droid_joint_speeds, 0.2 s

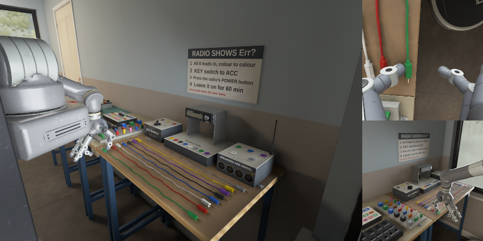R joints -80 81 -61 119 -64 -71 6, 457 190 877, 1 0 -100, -91 42 -1, 65, tips 0 -46 169, 30 121 161, 0 42 172, -30 120 161. Torso joints 923. Base. Camera -263 -508 1323, 90 32 -29, 34 -94 1

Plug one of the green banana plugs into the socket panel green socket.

[0.05, 0.02, 0.01, -0.04, 0.01, -0.01, -0.05, 0.55, 0.000, 0.000, 0.000, 0.000, 0.000, 0.000, 0.000, 0.000, 0.000, 0.000, 0.000, 0.000, 0.000, 0.000, 0.000, 0.00]
